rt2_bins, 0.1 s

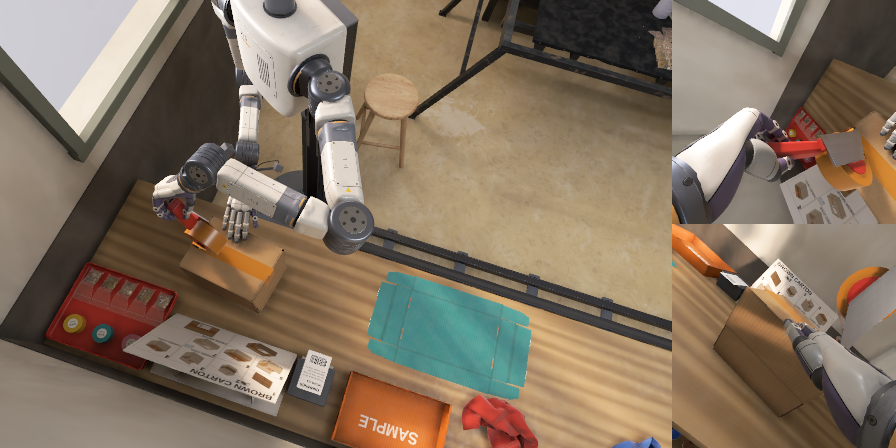R 345 183 944, 25 26 -93, 65 67 36, 29, tips 55 104 75, 27 144 97, 4 153 102, -17 145 97, -40 123 85. L 504 200 1262, 31 27 -91, -46 88 10, 16, tips 12 -30 124, 19 -60 125, 4 -62 125, -12 -52 121, -28 -56 109. Base. Camera 510 734 2241, -28 -26 -92, -79 61 6

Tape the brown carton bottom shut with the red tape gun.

0 128 128 128 128 128 128 216 128 128 128 128 128 128 128 128 128 128 128 128 128 128 128 128 128 125 128 128 128 253 129 128 128 128 128 128 128 128 128 128 128 128 128 128 128 128 128 128
